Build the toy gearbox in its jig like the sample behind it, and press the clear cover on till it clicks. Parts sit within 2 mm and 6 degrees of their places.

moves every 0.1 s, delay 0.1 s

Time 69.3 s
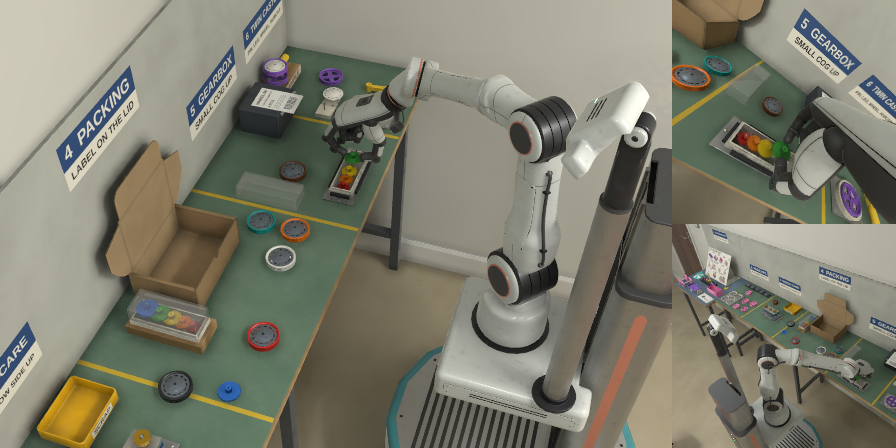C546 R511835631496600501406496533017t525539655i524591657m509563589r486560580l469560572e592737539

R501504499
R501505499
R500505500
R500505500
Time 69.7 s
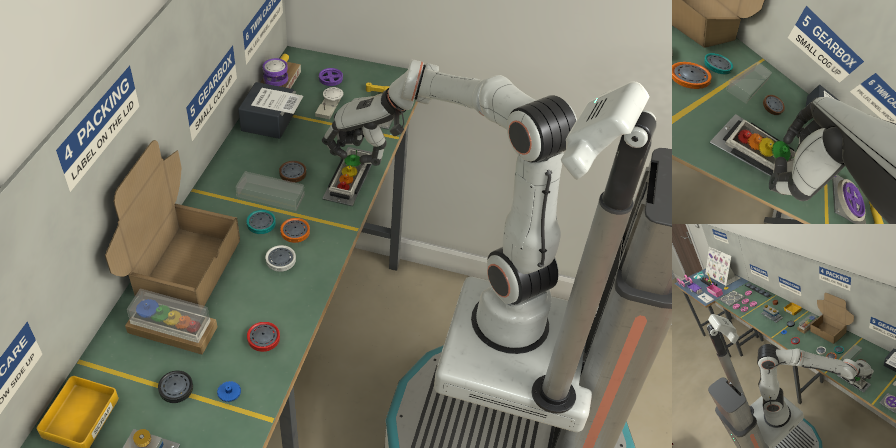C546 R511837631496600501406496533017t525539655i524591657m509563589r486560580l469560572e592737539

R500504500
R500502500
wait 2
Rt500506498i501495498
Rt501500500i500499500
Rt500499500i500501500
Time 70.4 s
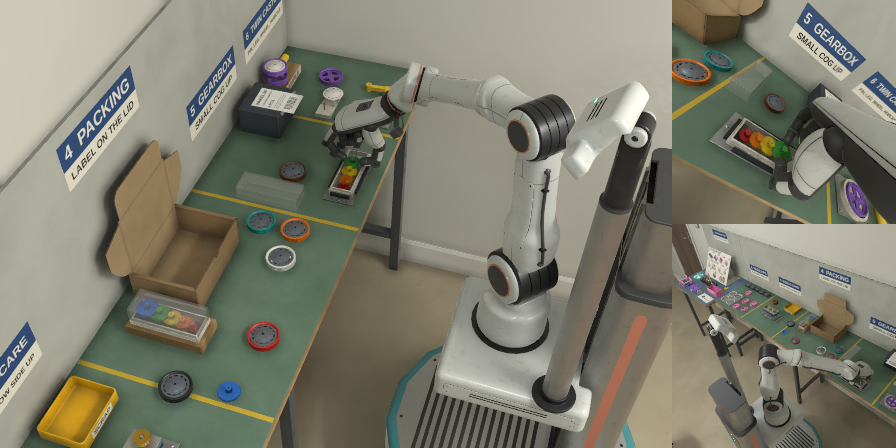C546 R511839631496600501406496533017t525539655i524591657m509563589r486560580l469560572e592737540

Rt500498500i500502500
Rt499497500i500503500
Ri499505500m500499507r500497504l500499502
Rt499499500m500499508r500497509l501497507
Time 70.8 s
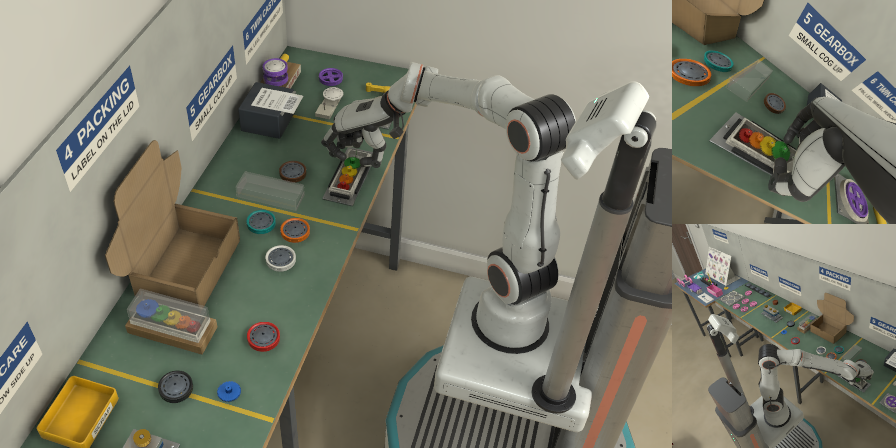C546 R511839631496600501406496533020t525537655i524594657m509563589r486560580l469560572e592737540

Rm500499508r500497509l501498505
Rm500500509r500500504l501498508
Rm500500508r500500503l501499506
Rr500500503
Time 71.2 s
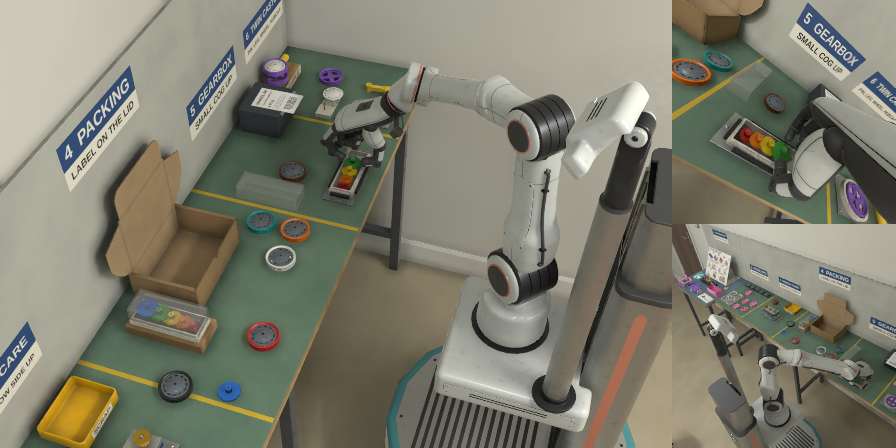C546 R511839631496600501406496533022t524536655i524597657m509562601r486557588l469556580e592737540

Rm500500503
R501494499r500500503l500500501
R501484499r500500503
R498478493
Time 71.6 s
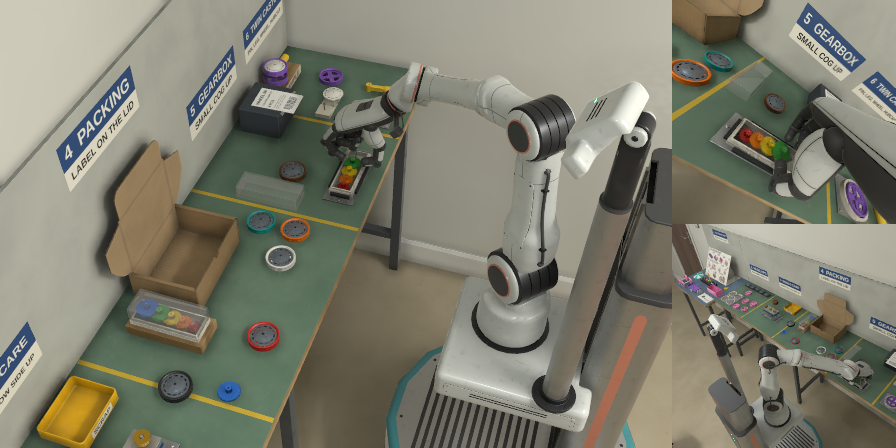C546 R511837630496600501406496533022t524536655i524597657m509562605r486557592l470556584e592737539

R494479482500501500500
R489484469500502500500t500496500i500504500
R485487460
R482490454500501500500
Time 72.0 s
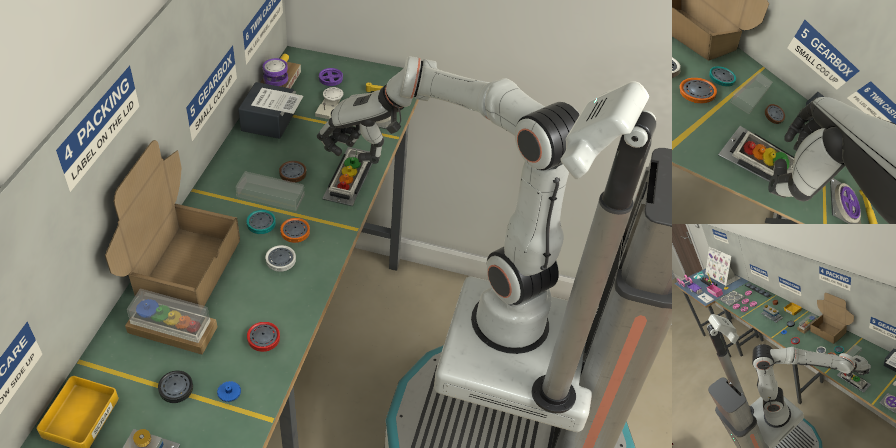C546 R507829621496600501406495535025t524534655i524599657m509562605r486557594l469556584e598737529

R481493450
R480495448499501500500
R480497448499502500500
R480499448
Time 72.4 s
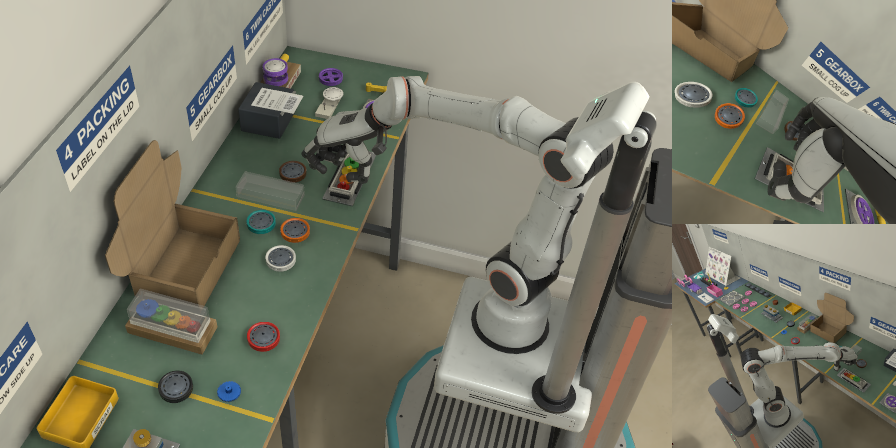C546 R498826599496600502407496537028t524532655i524601657m509562605r486557594l469556584e608738522

R480499448499501501500
R481500448499502501500
R480502448
R480503448499501500500
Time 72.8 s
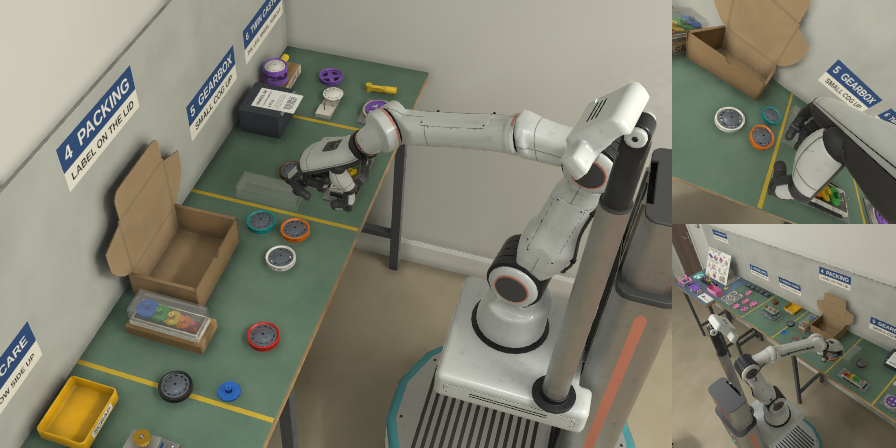C546 R490826577496600503408495539028t524532655i524601657m509562605r486557594l469556584e616739524

R480503448499502500500
R480504449
R479504448498501501500
R480504449498501500500
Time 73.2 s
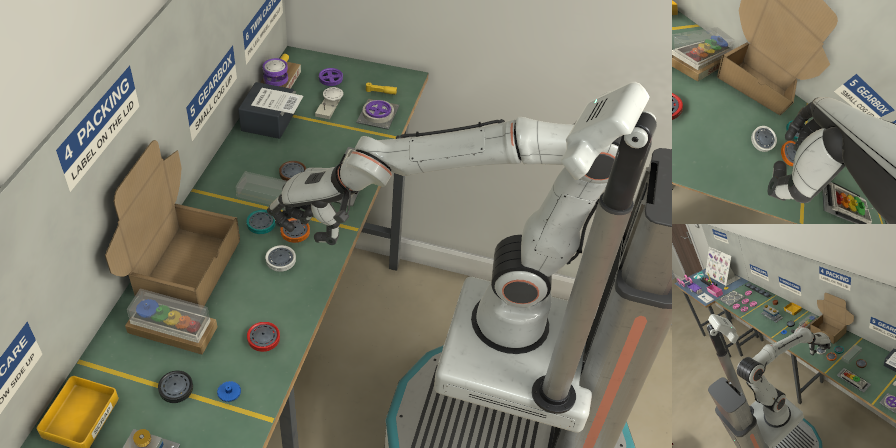C546 R481828554496600503409495541028t524532655i524601657m509562605r486557594l469556584e614738531

R480504449498502500500
R480505449
R480505448499501501500
R480505448499501501500
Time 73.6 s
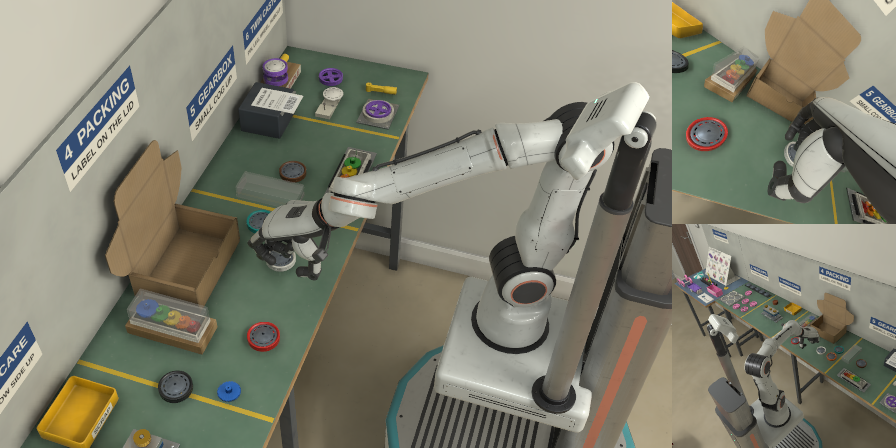C546 R472830532496600503410495543028t524532655i524601657m509562605r486557594l469556584e603737534

R480504448499501500500
R480504450499501500500
R480505449498501500500
R480506449498501500500
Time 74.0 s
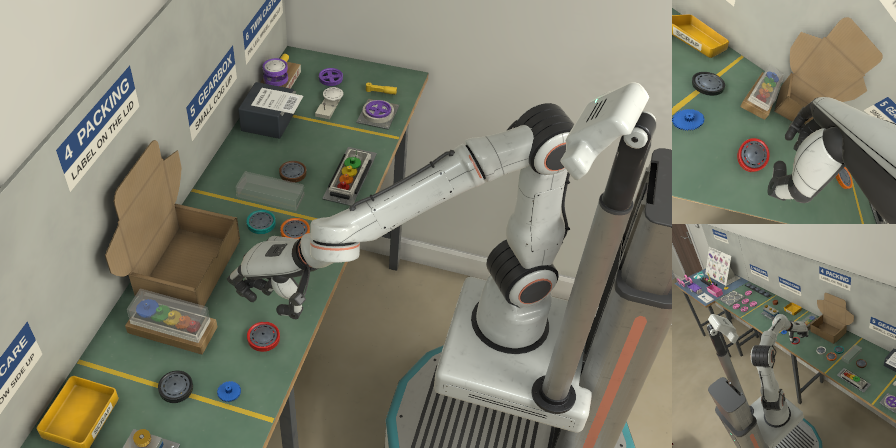C546 R463832509496600503411495545028t524532655i524601657m509562605r486557594l469556584e587737530

R481506450499501500500
R482506451499501501500
R483507454499501501500
R484507459499501500500
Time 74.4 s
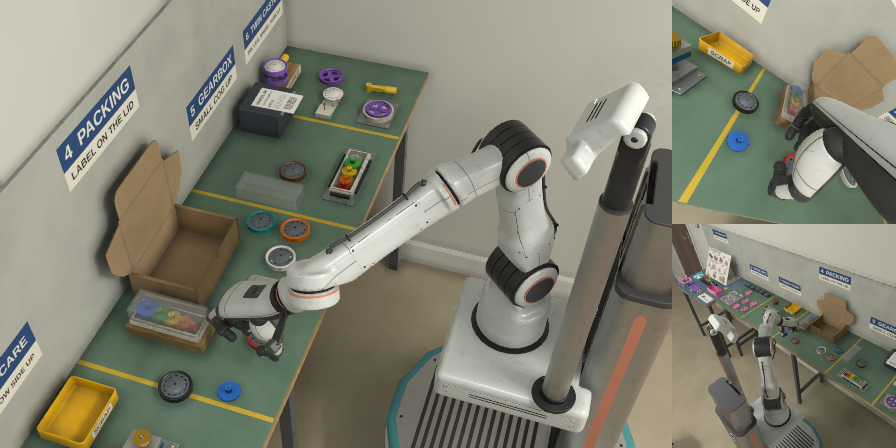C546 R454835487496600503412495547028t524532655i524601657m509562605r486557594l469556584e573740520

R487508467499501500500
R492508478499501501500
R497508491
R500505499
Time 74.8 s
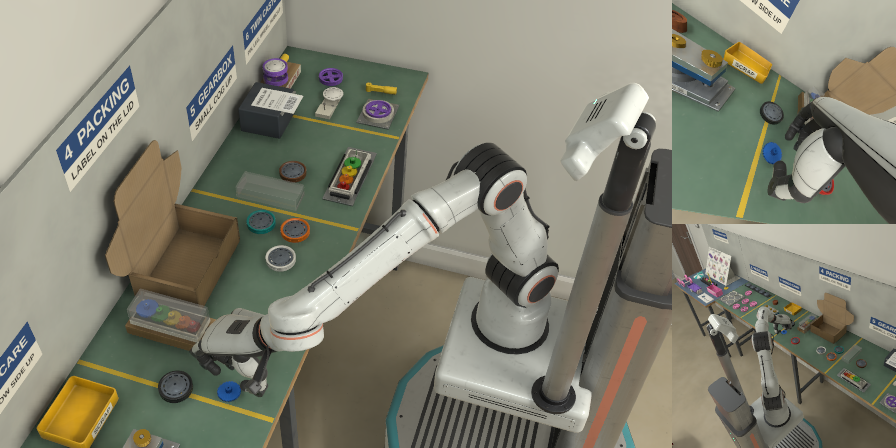C546 R449839474496600503413495549028t524532655i524601657m509562605r486557594l469556584e566744514

hold
hold
hold
hold
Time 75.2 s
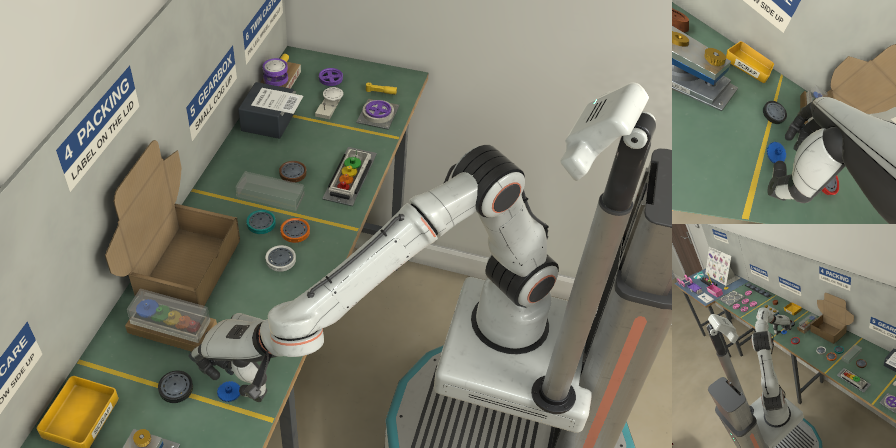C546 R449840474496600502413495548028t524532655i524601657m509562605r486557594l469556584e566744514

hold
R501499502
hold
R501499502
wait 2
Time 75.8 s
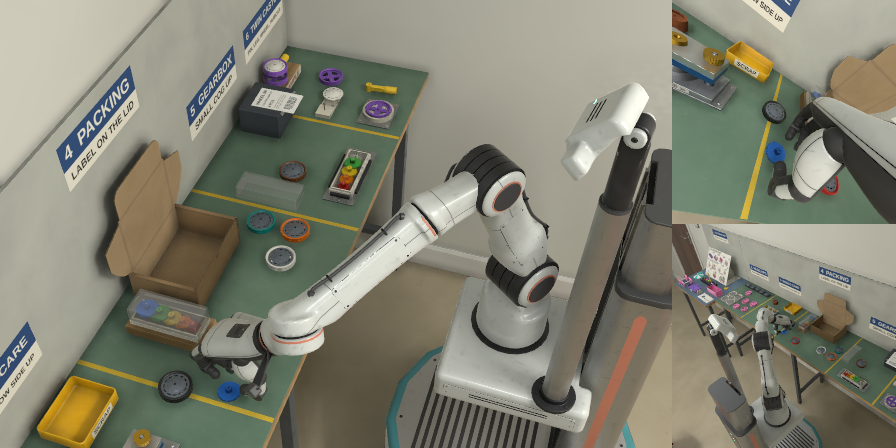C546 R449840474496600502413495548028t524532655i524601657m509562605r486557594l469556584e566744514

Rt500501500i500499500
R500501500
R499503499
R499505500
R499505500
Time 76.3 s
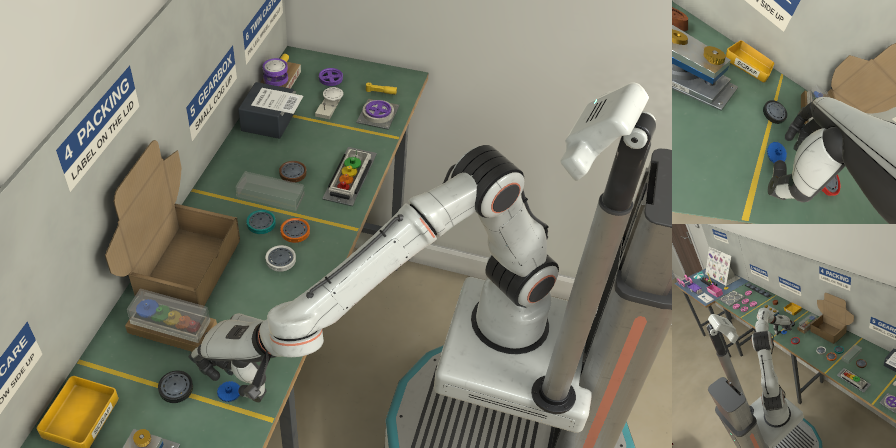C546 R448842474496600502413495548026t524533655i524600657m509562605r486557594l469556584e565744513

R500505501
R501504500
R501504501
R501504501
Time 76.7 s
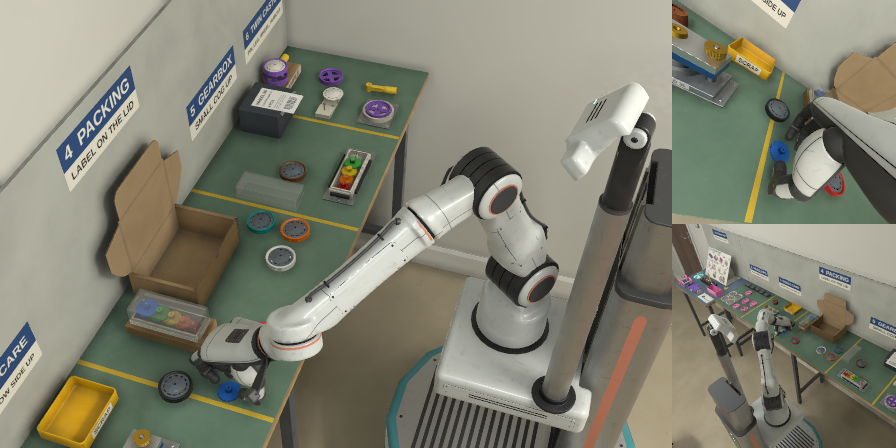C546 R448844474496600502413495548026t524533655i524600657m509562605r486557594l469556584e565744513

R501505501
R501505500
R500505500
R501499501
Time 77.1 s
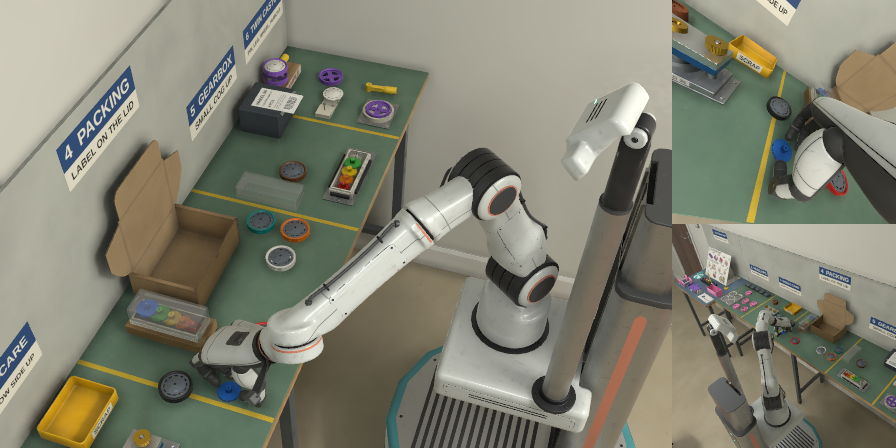C546 R448845474496600502413495548026t523533654i524600657m509562605r486557594l469556584e564745513

hold
hold
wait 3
R500498500t500506501i500495500
Rt500506500
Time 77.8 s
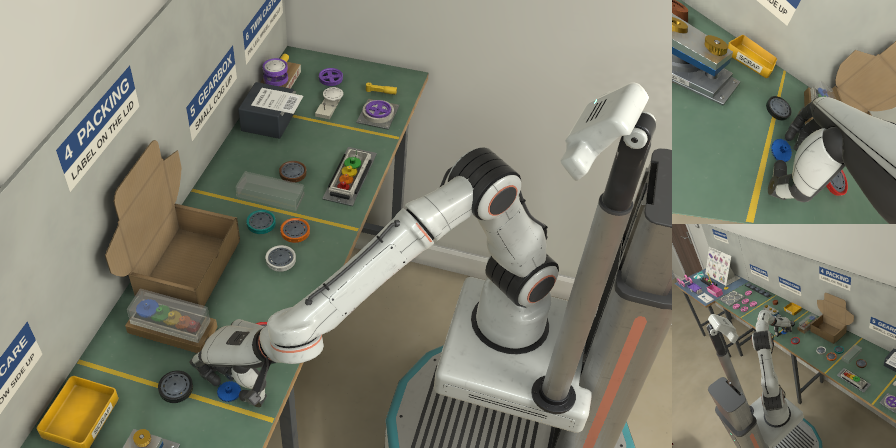C546 R448845474496600502413495548025t524534655i524599657m509562605r486557594l469556584e564745513

Ri501495500
Rt501503500i501495500
R501498501t500499500i500498500
Rt500501499i500496498m500500499r500500499
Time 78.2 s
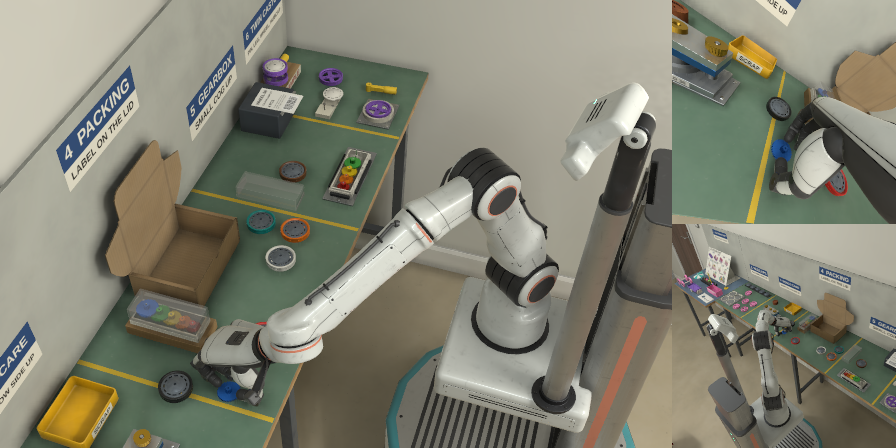C546 R448845474496600502413495548018t524538655i524595657m509562605r486557594l469556584e564745513

Rt500505497i501493496m500500495r500500496l501500497
Rt501509496i502491495l501501496
Ri501491496m500500495r500500496
R501493501t501512496i501490497m500500495r500500496l501501496
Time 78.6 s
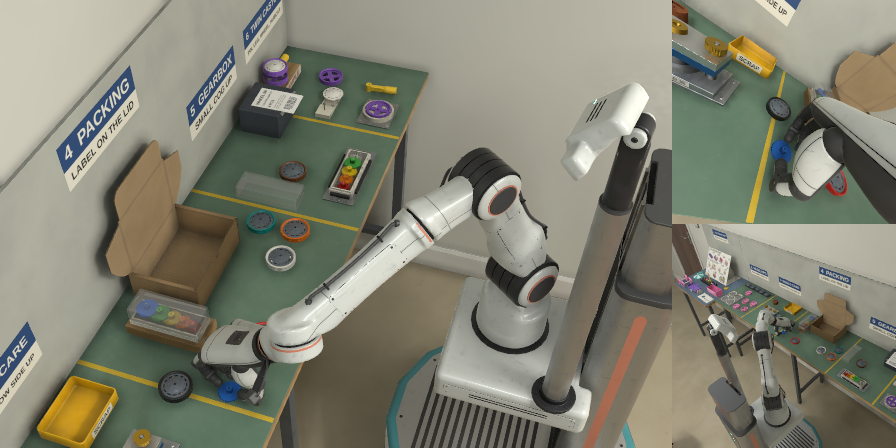C546 R448845474496600502413495548019t524537655i524594656m509562600r486557590l470557581e564745513

R502488503r500500496
R507485516m500500496r500501496l500501497
R512487531500499500500i502489496m500500496r500501496l500501497
R517488543
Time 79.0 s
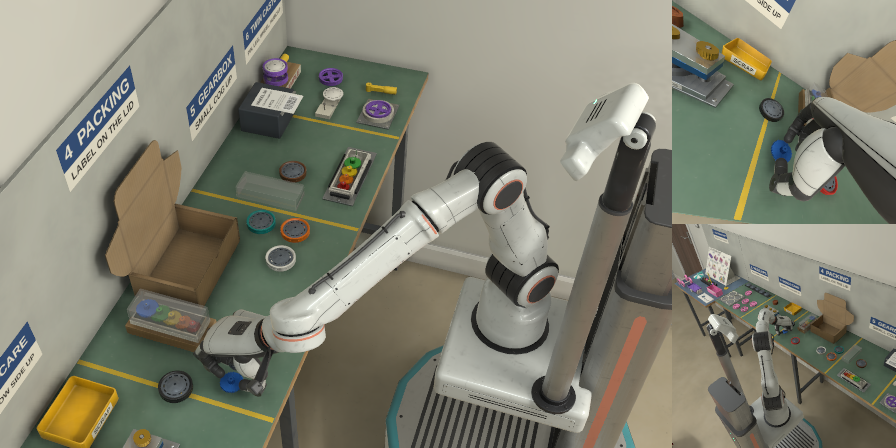C546 R451840481496600502412495548019t523538655i524594657m509562595r486557585l470558577e569742517

R520490549500498499500m500500496r500501496l500501497
R521491551
R521492553500499500500t502511496m500501497r499501497l500501497
R521493553500499500500
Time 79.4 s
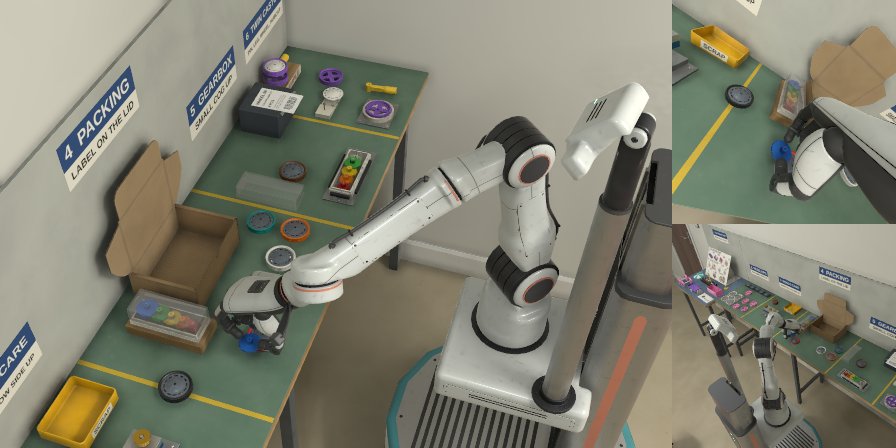C546 R460836502496600501411496546019t523538655i524594657m509562591r486558581l469559573e584737528

R521493553501499500500m500502498r499502499
R521494552501499500500
R521494552501499500500
R521495552501499499500r500502499
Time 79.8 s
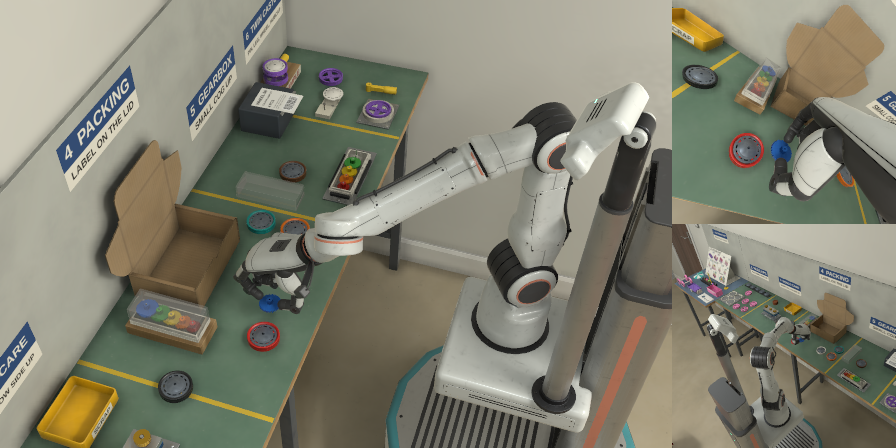C546 R469834525495600501410495544020t524538655i524594657m509564589r485560580l469559572e599737534

R521495553501499499500
R521495553501499500500
R521495552501499500500
R521495552501499500500
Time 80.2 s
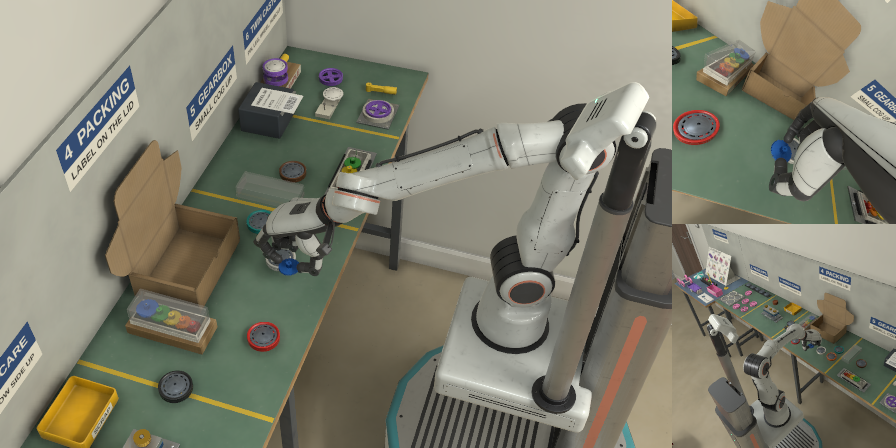C546 R478832548495600501409496542020t524538655i524594657m509564589r486561580l469559572e611738532

R521496552501499499500
R521496552501498499500
R521496552
R521495552501499500500
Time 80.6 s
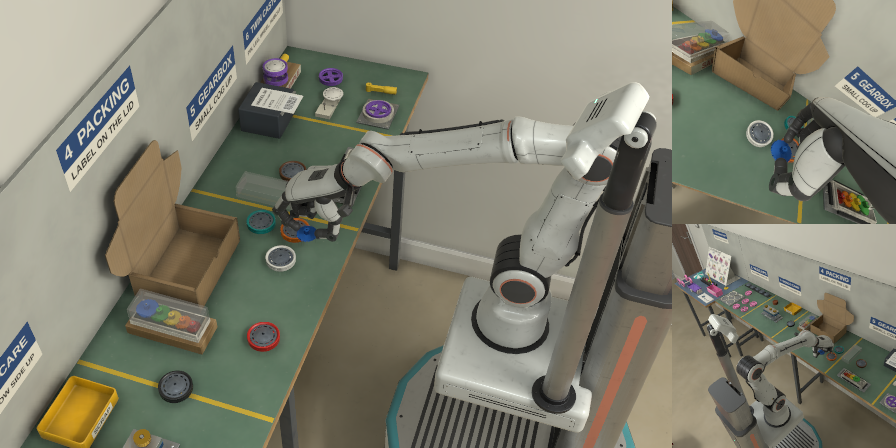C546 R487830570496600500408496540020t524538655i524594657m509564589r486561580l469559572e614739525

R520496552501499500500
R521496553502498499500
R521497552502498499500
R520497553
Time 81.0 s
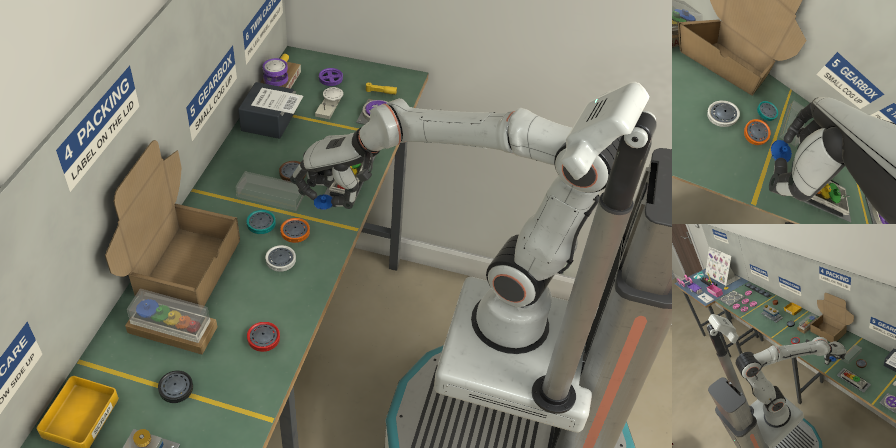C546 R496828593495600501407495538020t524538655i524594657m509564589r486561580l469559572e609738522

R520498552501499499500
R521498552501498499500
R521499552
R520500552501499500500
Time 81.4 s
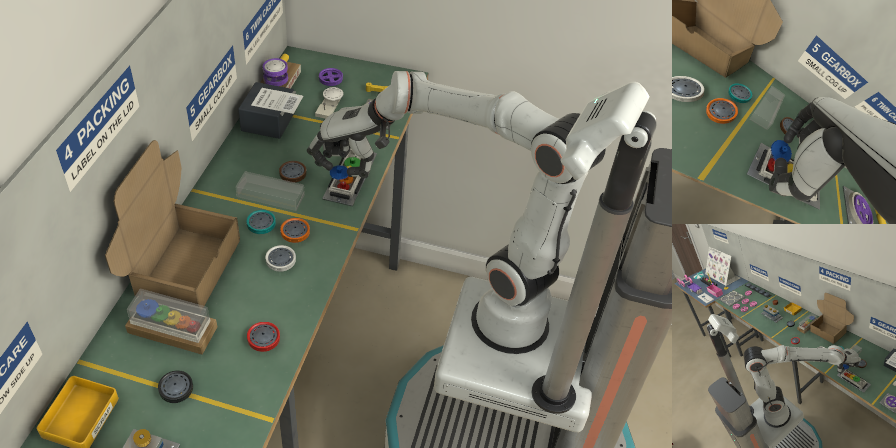C546 R505828616496600501407496536020t524538655i524594657m509564589r486561580l469559572e599737528

R520501551501499500500
R518503545501499499500
R515505537501499499500
R509508521
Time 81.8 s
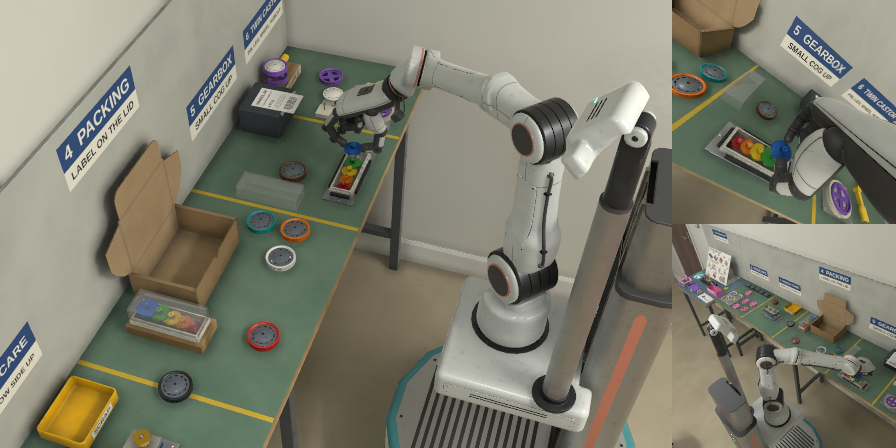C546 R512829636496600500406496534020t524538655i524594657m509564589r486561580l469559572e592737540

R503509507
R500506499
hold
hold
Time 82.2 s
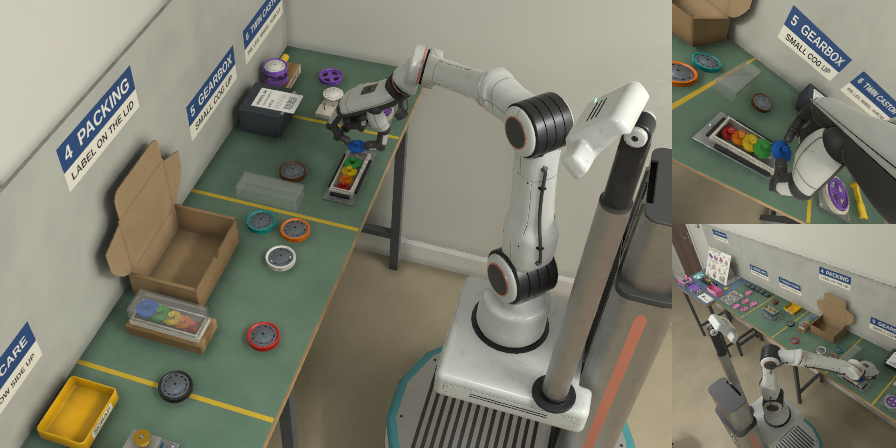C546 R513832637496600501406496534020t524538655i524594657m509564589r486561580l469559572e591737542

hold
hold
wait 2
R499500499
hold
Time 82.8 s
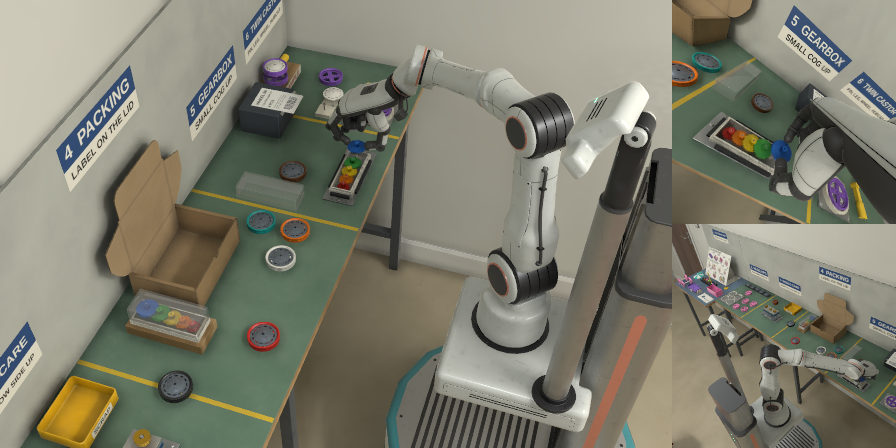C546 R513832637496600501406496534020t524538655i524594657m509564589r486561580l469559572e591737542

hold
R501499499
hold
R500500500
R500502500
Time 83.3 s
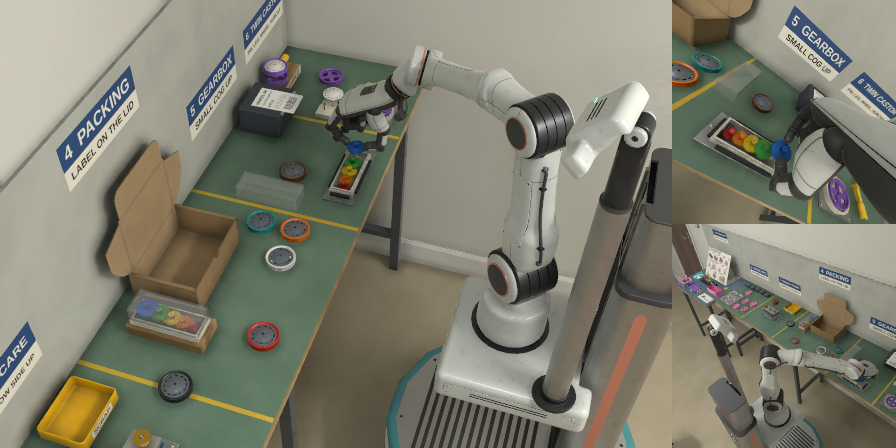C546 R513832637496600501406496534020t524538655i524594657m509564589r486561580l469559572e591737542

R500504499
R500504499
R500503499
R500502499
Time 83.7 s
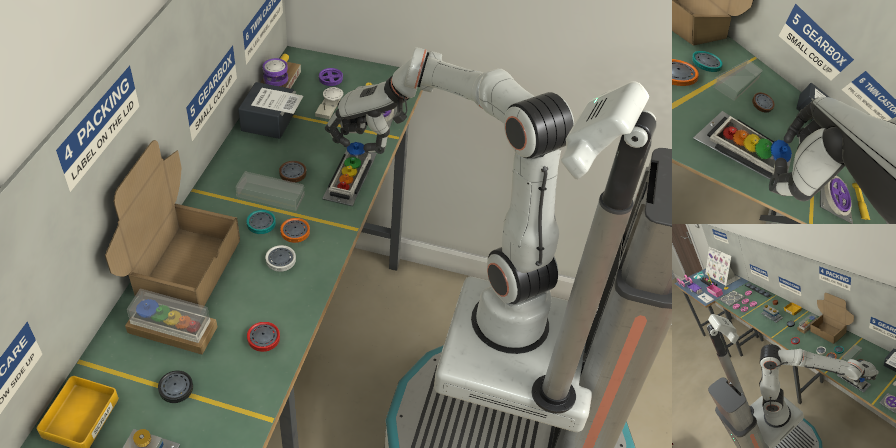C546 R513833637496600501406496534020t524538655i524594657m509564589r486561580l469559572e591737542

R500503500
R500505500
R501505499
R501505499
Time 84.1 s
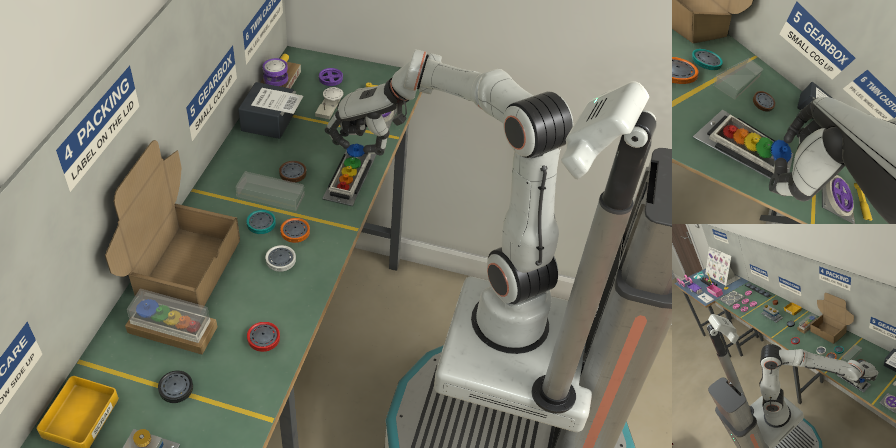C546 R513835637496600501406496534020t524538655i524594657m509564589r486561580l469559572e591737543

R500505500
R500505500
R500503499
hold
